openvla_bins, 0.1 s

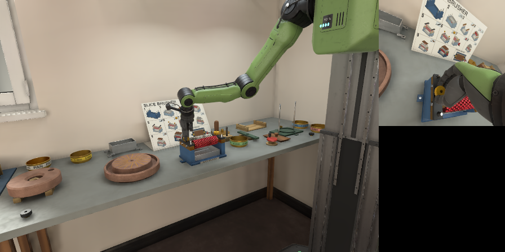R -17 56 1054, 6 99 13, 0 -13 99, 23, tips 16 28 124, 24 66 125, 6 66 125, -10 42 57. Base. Camera 438, -5 -97 -25

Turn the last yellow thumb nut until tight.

128 128 128 128 126 128 22 127 121 130 128 131 128 128 131 129 128 128 128 128 128 128
